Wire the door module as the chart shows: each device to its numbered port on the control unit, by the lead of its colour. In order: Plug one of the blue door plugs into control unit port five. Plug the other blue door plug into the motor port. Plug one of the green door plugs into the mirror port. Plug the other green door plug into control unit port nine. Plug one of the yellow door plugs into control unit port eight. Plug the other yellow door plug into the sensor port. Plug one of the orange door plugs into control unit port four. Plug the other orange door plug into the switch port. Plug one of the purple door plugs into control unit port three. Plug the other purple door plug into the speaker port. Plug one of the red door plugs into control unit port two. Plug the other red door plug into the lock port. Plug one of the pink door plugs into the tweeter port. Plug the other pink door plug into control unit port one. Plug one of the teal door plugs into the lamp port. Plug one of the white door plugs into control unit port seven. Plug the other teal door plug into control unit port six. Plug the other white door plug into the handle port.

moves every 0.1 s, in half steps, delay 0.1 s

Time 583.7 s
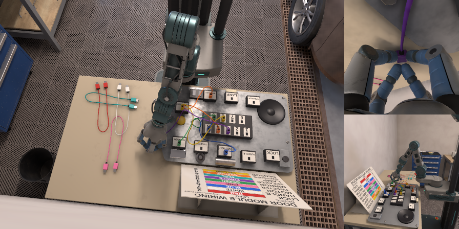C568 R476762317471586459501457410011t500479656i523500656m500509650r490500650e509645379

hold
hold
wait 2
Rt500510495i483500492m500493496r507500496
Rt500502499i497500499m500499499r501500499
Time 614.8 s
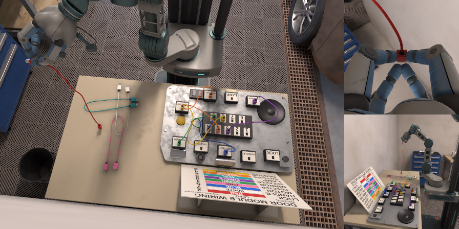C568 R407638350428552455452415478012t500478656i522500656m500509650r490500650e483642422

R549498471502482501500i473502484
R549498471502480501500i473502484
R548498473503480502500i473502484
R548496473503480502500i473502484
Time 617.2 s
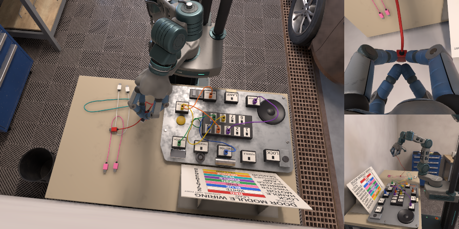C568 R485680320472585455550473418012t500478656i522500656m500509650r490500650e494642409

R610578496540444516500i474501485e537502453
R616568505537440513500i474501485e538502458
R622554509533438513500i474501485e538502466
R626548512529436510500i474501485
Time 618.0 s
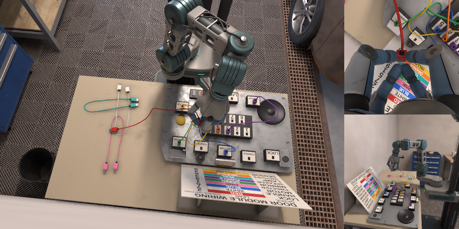C568 R533703323483596477597513482012t500478656i522500656m500509650r490500650e511643395

R626546514526440508500
R626548514525444510500
R625552513525448510500
R623560512523450509500
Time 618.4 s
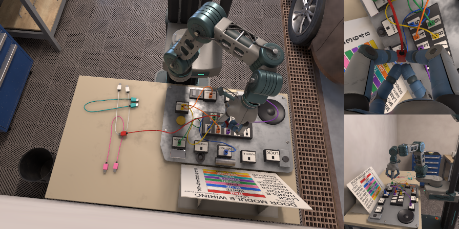C568 R560713326482598489594520526012t500478656i522500656m500509650r490500650e529645386

R613572512522456510500
R600580511521464512500
R580586507518474513500t500518491m500487492r513500492e592554466
R554580503514482512500e573552472
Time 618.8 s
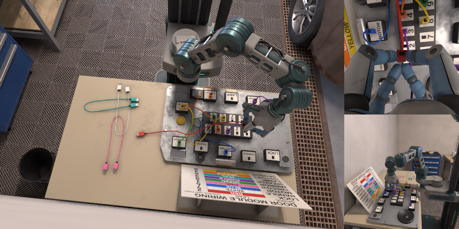C568 R585732329474597501578521558012t500478656i522500656m500509650r490500650e557656377

R529556500507490507500e548538480
R517532500502496504500
R507514500
hold
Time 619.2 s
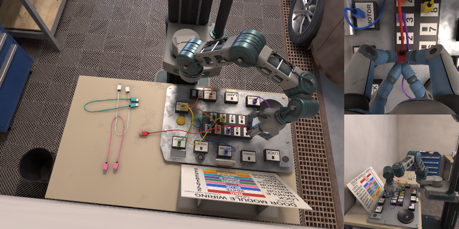C568 R589740330469595503574522563012t500478656i522500656m500509650r490500650e564661374

hold
hold
hold
hold
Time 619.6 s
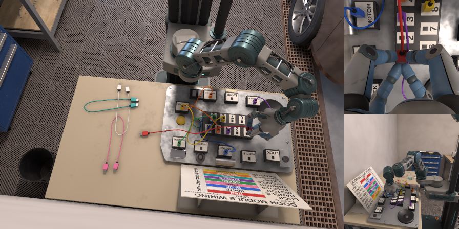C568 R589740330470595503575522563012t500478656i522500656m500509650r490500650e563662374

hold
hold
R489500502503498507500t500516492i475500486m500489493r512500493
R476502503503498514500t500515493i477500488m500491495r509500495
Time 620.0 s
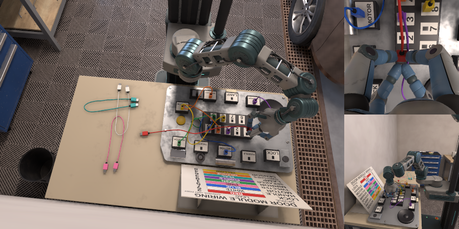C568 R588740330468595503574522563012t500478656i522500656m500509650r490500651e564661374

R468504504504498519500t500514494i479500490m500492496r508500496
R459508506504496522500t500513494i480500490m500493496r507500496
R462516505506496523500i480500490m500493496r507500496
R471526507504498522500r507500497
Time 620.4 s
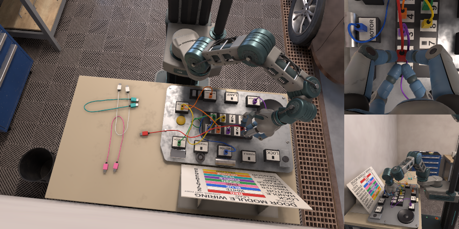C568 R580742331456589506569530566012t500478656i523500656m500509651r490500651e574662375

R485530504504498519500t500512495i481500491m500494497r506500497
R493528503501498516500
R499524502
R499520502
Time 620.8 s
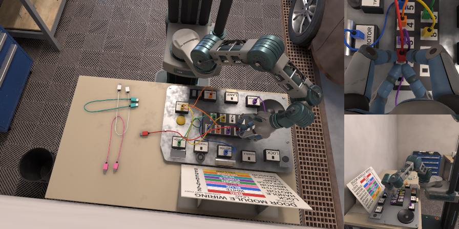C568 R578747331447584507565536567013t500478656i523500656m500510652r489500652e581667374

R497516501
R500514500
R502510501
R500508500e503494499
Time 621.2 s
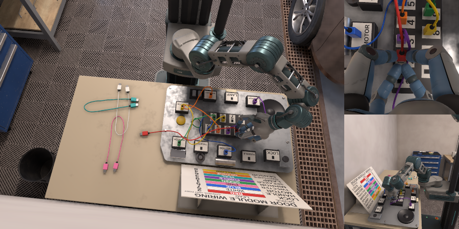C568 R578750331446584506565536567013t500478656i523500656m500510652r489500652e580668373

R500506500
R503506499501500498500
R502504497501500488500
R502500497500500478500
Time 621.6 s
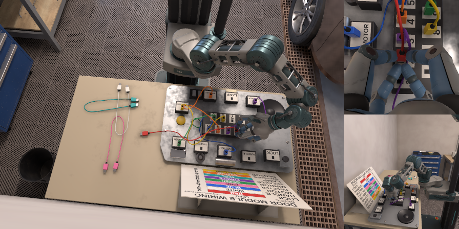C568 R579751331449585507566535566013t500478656i523500656m500510652r489500652e578666373

R502498497499500470500
R505498496498502464500
R507496497498502460500
R506494499500502458500
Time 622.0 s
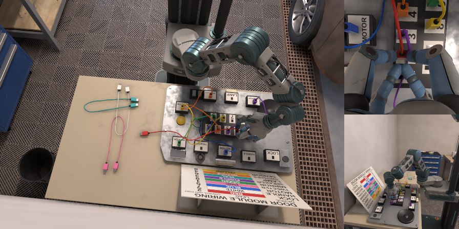C568 R579750331465594505572523566013t500478656i523500656m500510652r489500652e565658374

R504494501499502456500
R501494498499502456500
R497494501497502454500
R496494499498502457500
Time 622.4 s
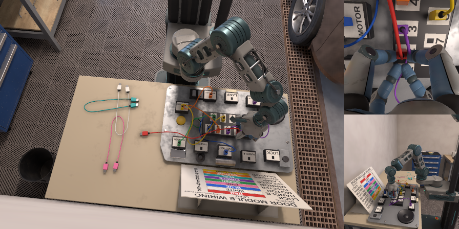C568 R581749331493600504576503565013t500478657i523500656m500510652r489500652e547650376

R499496502
R502500501501500496500
hold
hold
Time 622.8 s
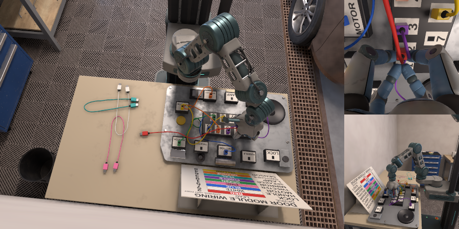C568 R580749331506600503577493564013t500478657i523500656m500510652r489500652e538647378

hold
hold
hold
R503502499503500507500t500518491i472500485m500486491r514500491
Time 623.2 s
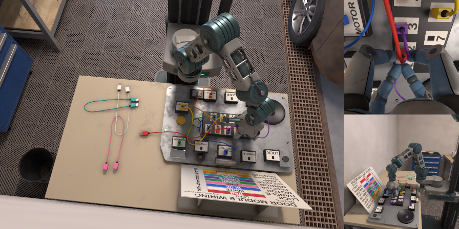C568 R580749331506600503577493564013t500478656i523500656m500510652r489500652e538647378

R506504499502498511500t500523487i466500479m500480486r520500486
R506504499502498508500m500480486r520500486
hold
R501506498
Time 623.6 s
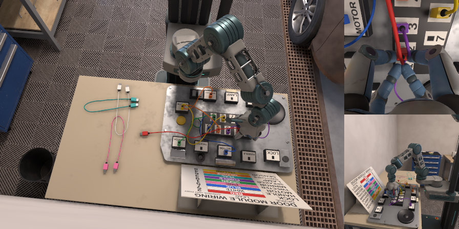C568 R581749331501600504576497565011t500478656i522500656m500508651r491500651e541648377

R503512499
R503514499
R500516500
R500516500
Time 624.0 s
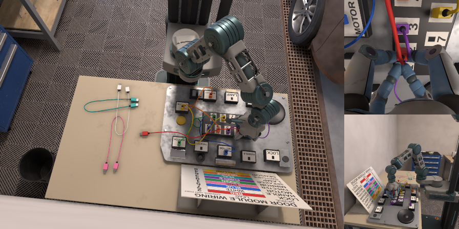C568 R581750331501600504576497565010t500479656i522500656m500508651r491500651e542649377

R500518500
R500520500
R500518500
hold
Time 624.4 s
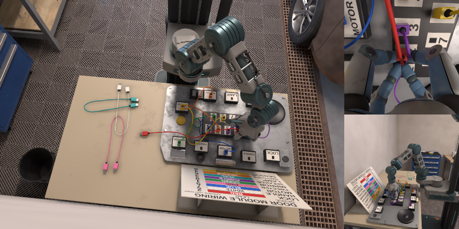C568 R581752331501600504576497565010t500479656i522500656m500508651r491500651e542649376

hold
R500506500
R500500500
R500498500
R500496500
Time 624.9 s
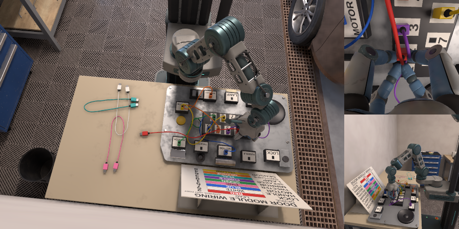C568 R581751331501600504576497565010t500479656i522500656m500508651r491500651e542649376

hold
R500496500
hold
hold
Rt500520490i469500482m500484489r517500489
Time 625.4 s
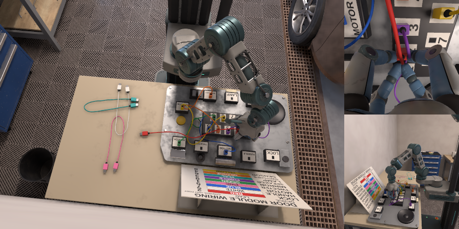C568 R581751331501600504576497565011t500479656i522500656m500508651r491500651e542649376

Rt500509495i483500491m500498497r503500497
Rt500497500i500500499m500514505r487500505
R500496500t500493501i507500501m500520506r481500506
Rt500493502i507500501
Rt500494502i506500501
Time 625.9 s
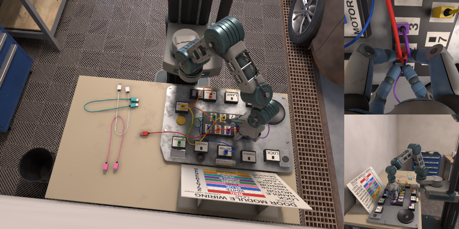C568 R581751331501600504576497565030t500473657i526500657m500522656r477500656e542649377

Rt500498500
Ri501500500
Rt500501500
Rt500501500
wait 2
R500480500495500497500t500499500i501500500m500502500r498500500
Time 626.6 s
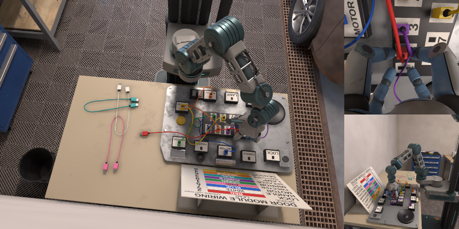C568 R581751331501600504576497565039t500471657i530500657m500529657r471500657e542649376

R499454502490502493500
R493416503482502487500
R481394504476508481500
R443406505476530481500
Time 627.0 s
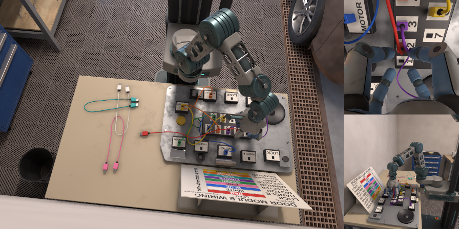C568 R581741331506600497577498564041t500470657i530500657m500530657r470500657e536645383

R408436507480552484500
R397466504484566484500e410498581
R405482505487572484500
R410492504493574485500
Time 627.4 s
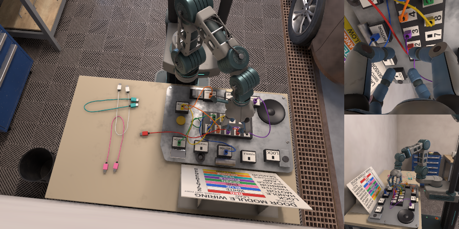C568 R565726331514596477593495537042t500470657i531500657m500531657r470500657e516642403

R413494503498574489500
R414496501503574492500
R418498502509574494500
R430498500508574496500
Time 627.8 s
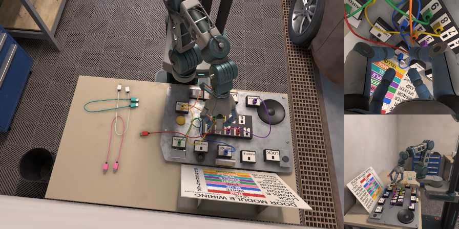C568 R546725332508594467598486483042t500470657i531500657m500531657r470500657e508644414

R440500500504576498500
R443500502499576497500
R443500502494576498500
R436500502488574499500
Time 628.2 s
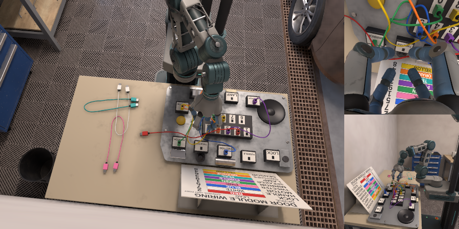C568 R532725332494595470573484434042t500470657i531500657m500531657r470500657e509644416

R431500501486574500500
R423502503484574501500
R416502502482574502500
R408506502481574504500
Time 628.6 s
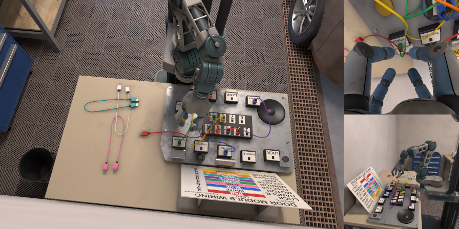C568 R516725333478592469528475407042t500470657i531500657m500531657r470500657e512645418

R402510501479572505500
R395520500480572508500
R391532500479572510500
R391552500485566511500
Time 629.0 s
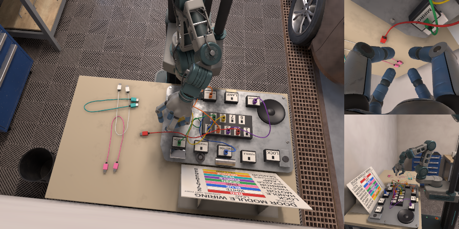C568 R495727334460587472479462410042t500470657i531500657m500531657r470500657e515644415

R397572502492556512500
R422586500502534508500
R452586499509514504500
R478568500513502502500
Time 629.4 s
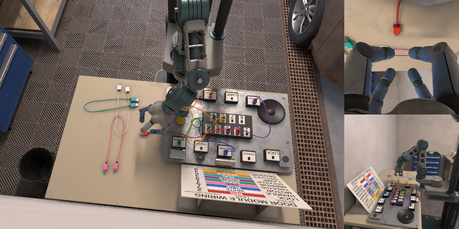C568 R474740334445582487449454427042t500470657i531500657m500531657r470500657e517642395

R493546500510496500500
R500524500506496499500
hold
hold
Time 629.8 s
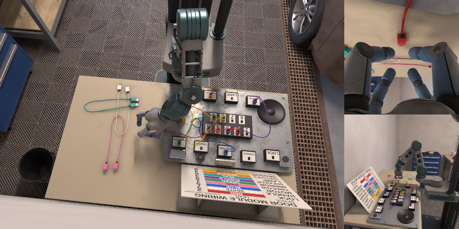C568 R471751335444583493449459425042t500470657i531500657m500531657r470500657e516644383

R501500498
hold
R496506499
R488518499501502498500
R485528497501504498500
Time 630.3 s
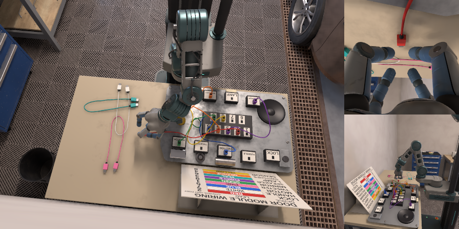C568 R471752334445583493449459424042t500470657i531500657m500531657r470500657e516644382

R488534496
R494532498498502499500
R499528502
R502522501
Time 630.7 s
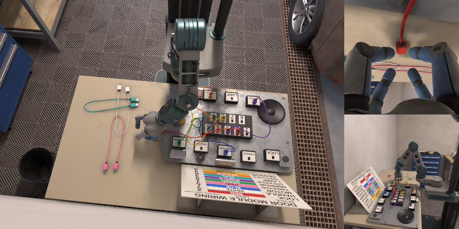C568 R469759334445583495446460426042t500470657i531500657m500531657r470500657e515647376

R503516499500500500500
R503510499t500512500i488500500m500489500r511500500
R503506499
R504506501t500511500i488500500m500489500r512500500
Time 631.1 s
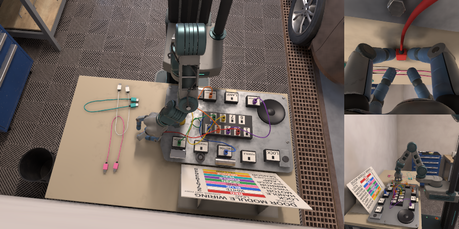C568 R469762334445583495446460426031t500476658i526500658m500526657r474500657e515648372

R504504501t500504498i495500497m500497498r503500498
Rt500511493i483500491m500489493r512500493
Rt500517489i473500484m500480487r520500487
R502504501t500519489i471500483m500480487r521500487
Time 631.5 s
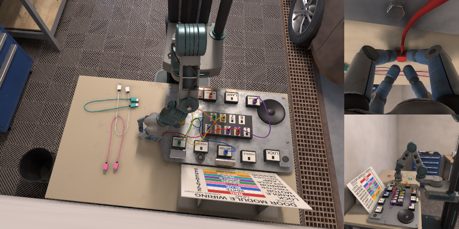C568 R470762334445583494446460426017t500478657i523500658m500514653r486500653e515648372

Rm500487491r513500491
hold
Rm500489493
hold
R499498502
R499484502497506501500
R499464502489512498500
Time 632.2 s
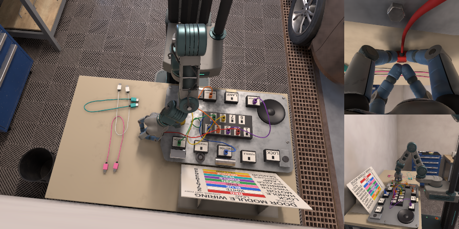C568 R470762334445584494446460426012t500479656i523500657m500510650r491500650e515648372

R503430499476524496500
R507400500464532492500
R518380498451536486500
R529374496444534483500
